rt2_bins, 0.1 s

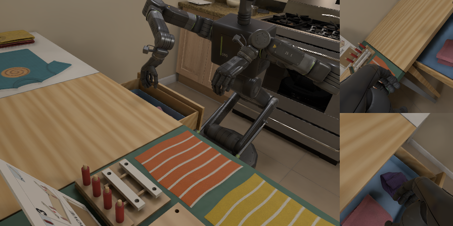R 552 -138 172, 7 35 -94, 11 -94 -34, 42, tips 15 18 124, 21 75 125, 4 75 125, -13 75 121, -28 78 109. L 492 207 283, 0 0 -100, -94 35 0, 37, tips 15 -21 124, 21 -73 125, 4 -72 125, -12 -73 122, -27 -75 109. Base. Camera 1311 684 739, -63 -56 -54, -71 70 9

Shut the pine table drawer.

0 121 126 128 132 127 126 187 128 133 128 128 123 128 128 124 128 128 123 128 128 123 128 128 128 128 128 128 128 158 128 128 128 128 128 128 128 128 128 128 128 128 128 128 128 128 128 128
